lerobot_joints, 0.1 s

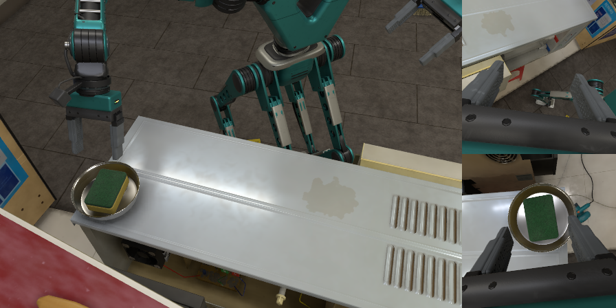R joints 64 119 -64 101 90 -65 -154, 292 -655 923, 36 -29 -89, -62 -78 0, 78. L joints 70 30 -40 106 -76 86 -7, 409 18 1019, -6 -77 -64, -97 -10 20, 94. Torso joints 69. Camera 919 -627 1565, -58 25 -77, 44 90 -4
{"right_j1.pos": 64.0, "right_j2.pos": 118.5, "right_j3.pos": -64.0, "right_j4.pos": 101.0, "right_j5.pos": 90.4, "right_j6.pos": -65.3, "right_j7.pos": -153.5, "right_grip.pos": 83, "left_j1.pos": 70.0, "left_j2.pos": 30.5, "left_j3.pos": -40.1, "left_j4.pos": 106.0, "left_j5.pos": -76.4, "left_j6.pos": 85.9, "left_j7.pos": -6.7, "left_grip.pos": 100, "t1.pos": 69.0}

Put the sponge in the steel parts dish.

{"done": true}
